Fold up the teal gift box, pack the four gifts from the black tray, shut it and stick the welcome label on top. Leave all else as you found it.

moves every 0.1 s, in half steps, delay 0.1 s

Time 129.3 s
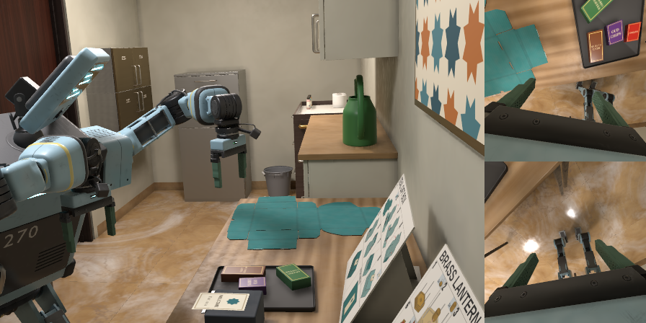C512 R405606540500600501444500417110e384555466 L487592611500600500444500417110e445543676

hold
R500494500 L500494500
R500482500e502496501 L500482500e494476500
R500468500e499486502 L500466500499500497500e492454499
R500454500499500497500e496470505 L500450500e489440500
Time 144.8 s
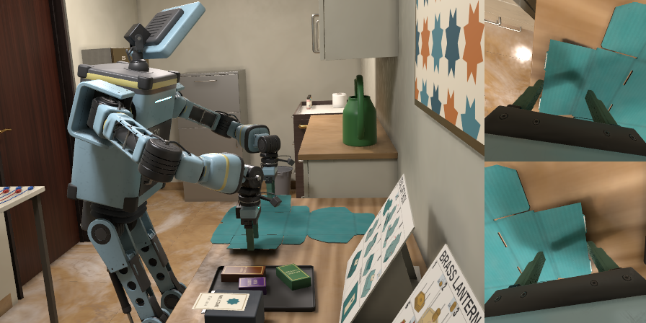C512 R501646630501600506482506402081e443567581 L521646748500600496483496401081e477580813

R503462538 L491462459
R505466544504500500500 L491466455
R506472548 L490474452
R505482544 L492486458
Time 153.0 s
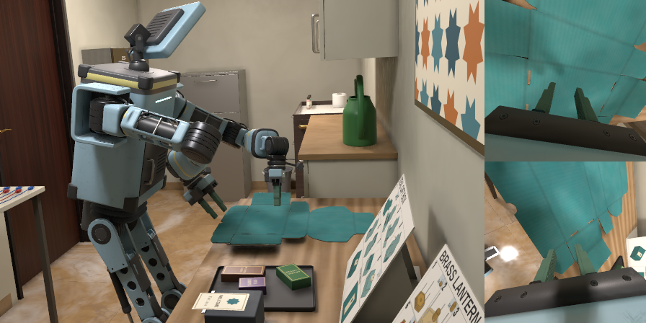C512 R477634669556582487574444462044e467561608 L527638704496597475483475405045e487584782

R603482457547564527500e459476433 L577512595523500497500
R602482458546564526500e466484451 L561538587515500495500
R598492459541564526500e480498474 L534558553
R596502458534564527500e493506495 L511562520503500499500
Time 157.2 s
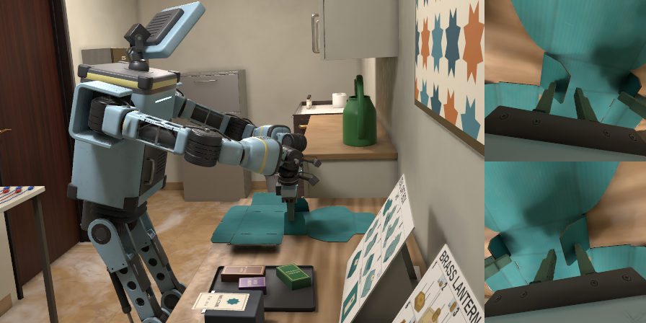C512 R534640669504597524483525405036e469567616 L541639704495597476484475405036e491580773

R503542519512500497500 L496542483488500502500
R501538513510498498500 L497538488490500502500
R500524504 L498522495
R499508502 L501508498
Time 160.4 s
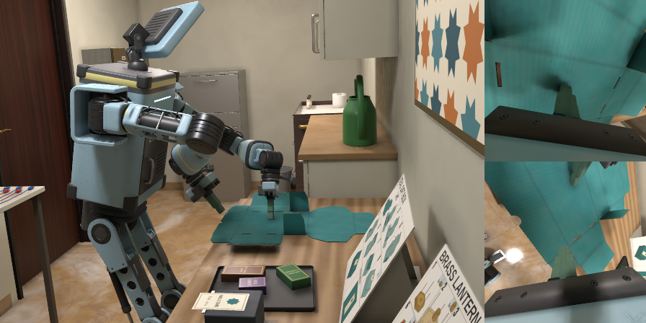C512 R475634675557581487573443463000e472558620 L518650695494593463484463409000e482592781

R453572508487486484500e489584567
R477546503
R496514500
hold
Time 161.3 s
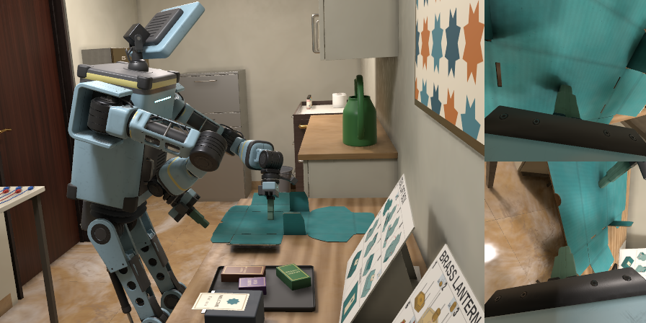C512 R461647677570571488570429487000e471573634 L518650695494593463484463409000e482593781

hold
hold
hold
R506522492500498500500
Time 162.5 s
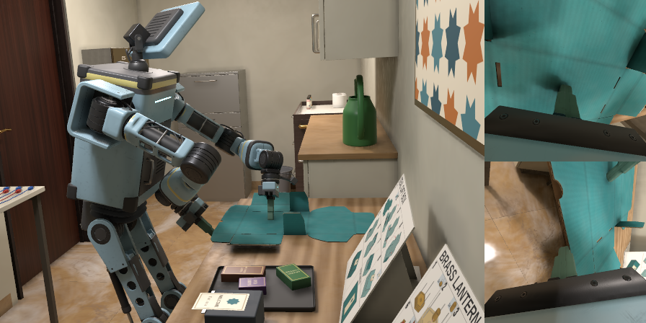C512 R468654674569571488570430488000e466580623 L518650694494593463484463409000e482593781

R528446495500500500500
R539444495500500504500
R551448493500500511500
R567458491503500519500
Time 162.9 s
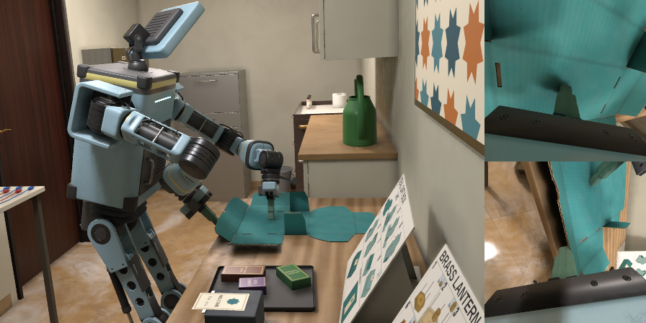C512 R473643673567573488572432488000e466574616 L518650694494593463484463409000e482593781

R575472488504500526500 L497524503501502503500
R577488487505500530500
R573504485506500533500e499446471
R566516487506500531500
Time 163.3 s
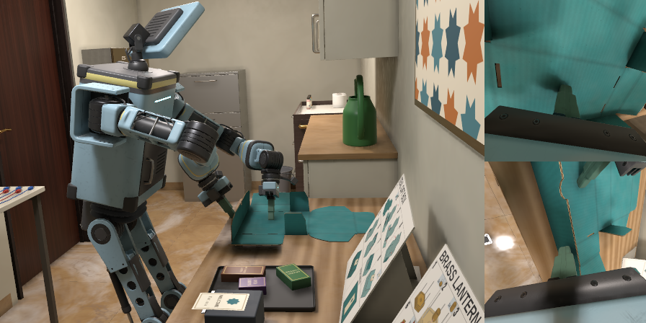C512 R487638671551585491584448486000e467561607 L518650694494592462484462409000e482593781

R556524487505502528500
R539522490505502519500
R518512494502500512500
R491490501501500509500 L495524502
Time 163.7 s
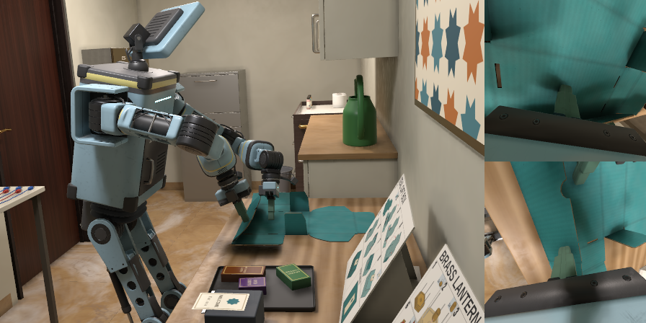C512 R496642670535594495592465484000e467556605 L518650694494592462484462409000e482593781

R468474504501502509500
R447474508502502512500
R435486510503500514500e499490497
R433504511503500514500
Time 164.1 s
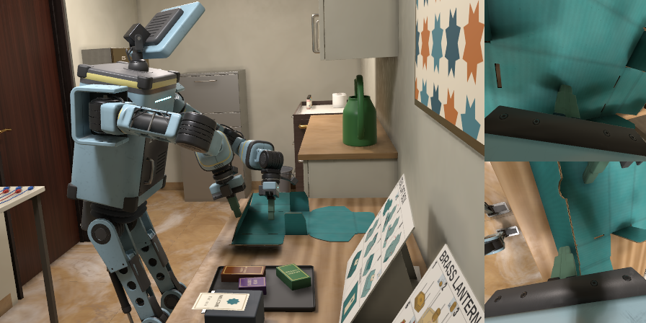C512 R487637671527596496595472484000e466554603 L518650694494592462484462409000e482593781

R439518505503500512500
R449524472506500511500
R459522433512498512536
R465520414515498511500
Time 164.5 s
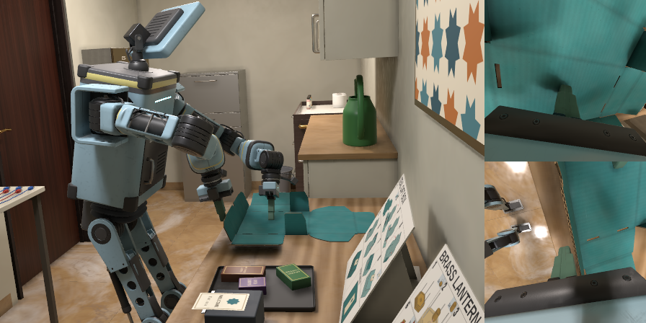C512 R475640668519598499597481483000e464555600 L518650694494592462484462409000e482593781

R467518419516498509500e424488413
R480510450
hold
R503502499
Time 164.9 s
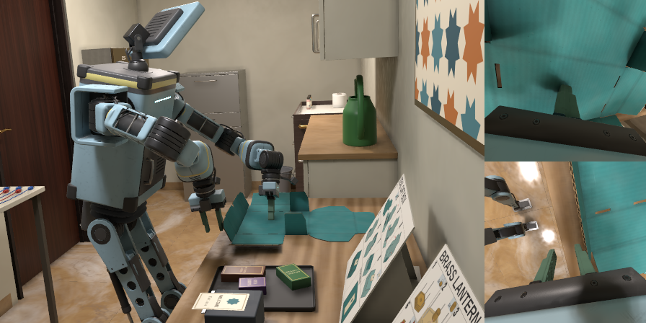C512 R469643654514599508598487483036e450554583 L518650694494593463484462409000e482593781

hold
hold
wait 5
R529500499501498503500
R554498501501498503524
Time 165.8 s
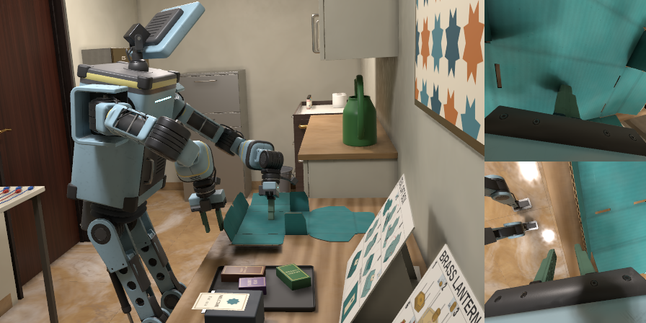C512 R469643654514599508598487483036e450554583 L518650694494592462484462409000e482593781

R566498508
R562504518501498503536
R558504533
R550498545
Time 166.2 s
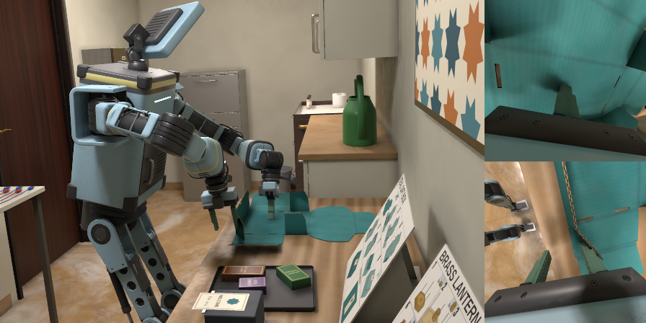C512 R481642655514599508598488484064e453552586 L518650694494593463484462409000e482593781

R539498558e543502553
R524498562e539502551
R515498558501500498500
R511500552501500498476
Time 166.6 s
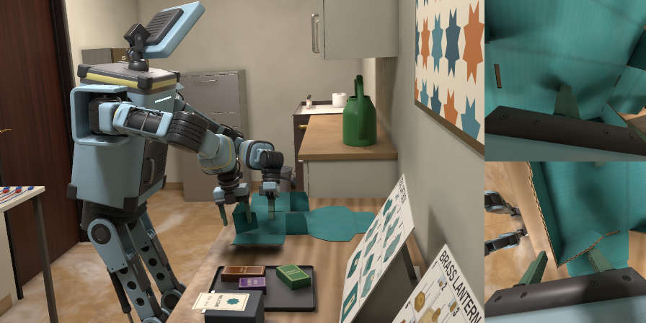C512 R489641667513599508598489484072e462552596 L519650694494593462484462409000e482593781

R504502541
R497504533500500500460
R494502519500500500460
R496502509500500500460
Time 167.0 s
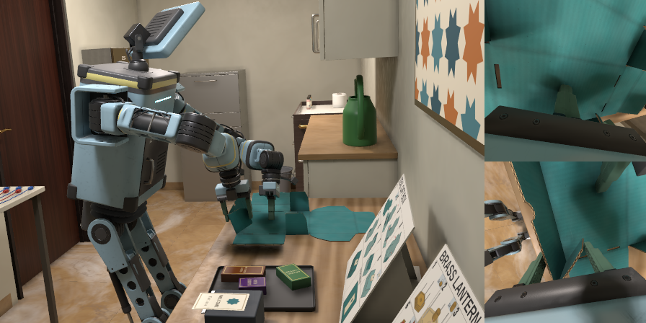C512 R489641676514599508598488484072e466554604 L519650694494593462484462409000e482593781

R499502502500500500460
R502502501500500500490
R503500499500500500490
R501502498502500501490
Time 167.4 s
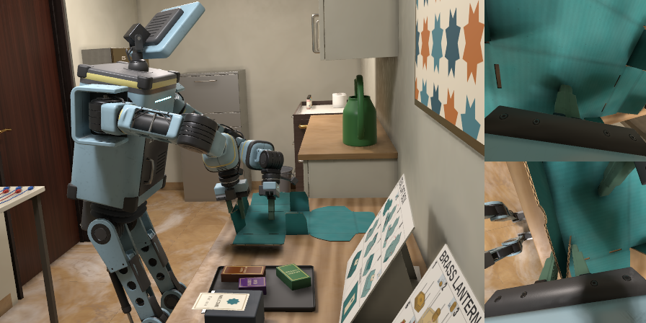C512 R488641677514599508598488484025e467555605 L519650694494593462484462409000e482593781

R501502498502500501490
R503502499500500500491
R503500499499500502491
R502500501499500502490
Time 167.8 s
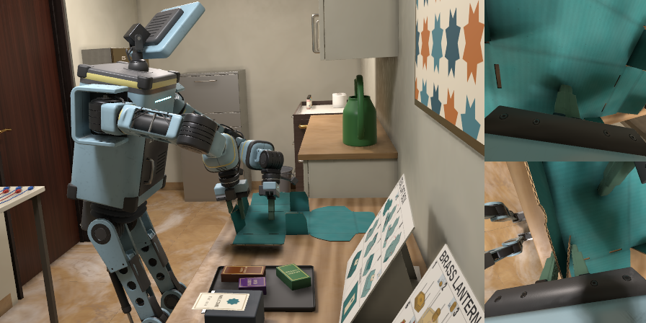C512 R488642677514599509598488484024e467555604 L519650694494593462484462409000e482593781

R503500499500500500495
hold
hold
hold
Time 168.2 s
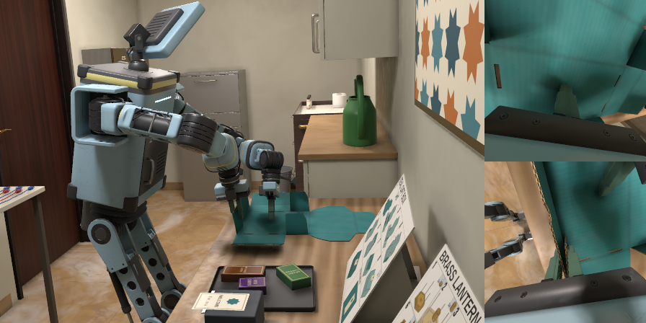C512 R488642677513599508598488484011e467555605 L519650694494593462484462409000e482593781

R502492496
R503478493500500500515
R504452491
R501434492500500500530e497452486
R502438494
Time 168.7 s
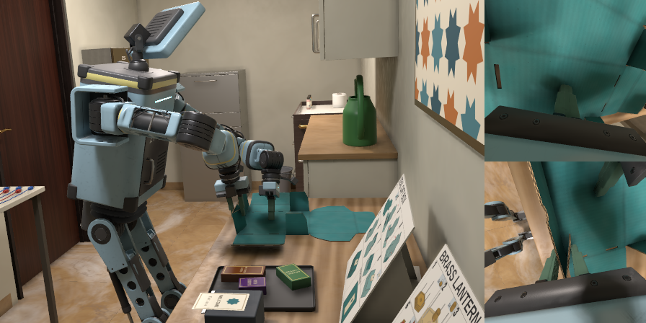C512 R489637676514599509598488484026e466552603 L518650694494592462484462409000e482593781

R508450497501506503460 L493516506502504501536
R523476503509532510500 L486476518505520493500
R540500508519562517500 L478434536511538485500
R550510515522576520500e500526504 L474414552509554478500
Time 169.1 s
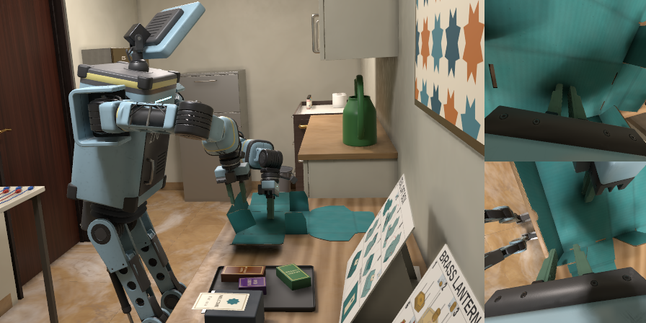C512 R491626675512599510596491474024e466546601 L517648695494593464478463410020e482592782

R552510515522580520500e501524509 L466422566510568472500
R549516518524580521500e502532510 L460438574512574471500
R549524518523578523500e502538512 L457446577512576471500
R548540520521578522500e503546519 L445458579514576473500
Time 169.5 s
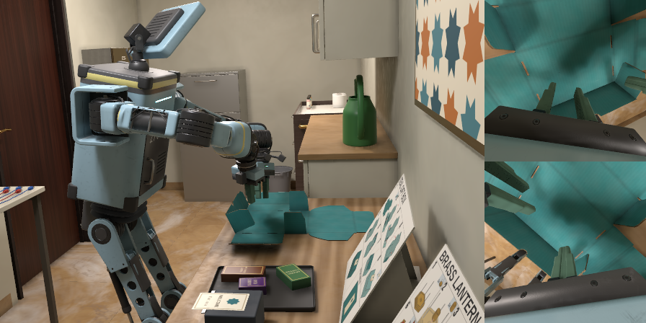C512 R502628679505598521566513426000e466552602 L510631708499596473434479428036e484582796

R549552523519578521500e504550526 L434470579515574476500
R546570524519576521500e504560532 L418494581516572478500
R544576525517570520500e502560538 L407508580517570481500
R529568519512548514500 L401516580516568483500
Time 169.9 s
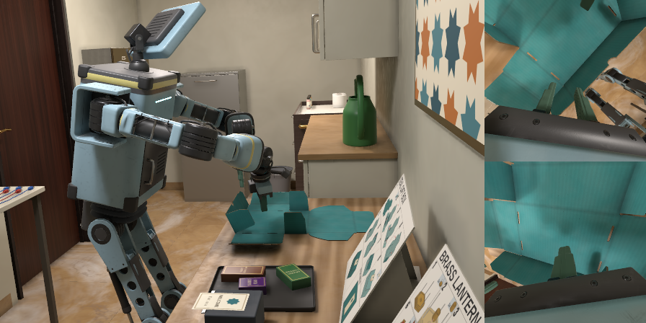C512 R513639684504594533511533406000e467562607 L496625724506598481404501472036e480575811

R513554510506526507500 L405520575514564487500
R503546503502510501500 L439514548509540493500
R500538500 L478504517505514498500
R500530500
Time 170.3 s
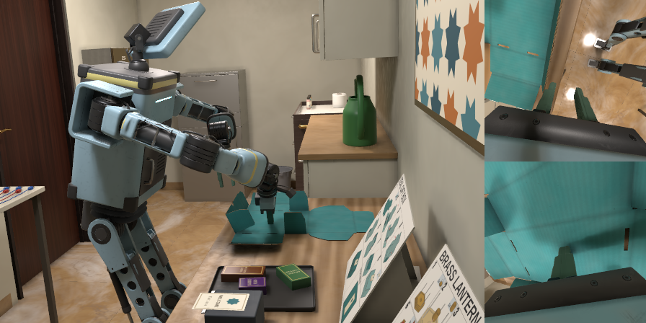C512 R517650686506593537485538409000e466571613 L478628739510599487402512515036e472572823

R498530499
L504502500
hold
hold
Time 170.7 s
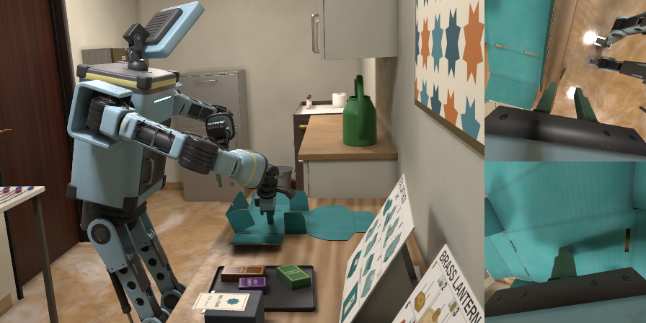C512 R517650686506592538485538409000e466571613 L477628739510599488402512516036e472572823

hold
L506500500
L509500499
hold
hold
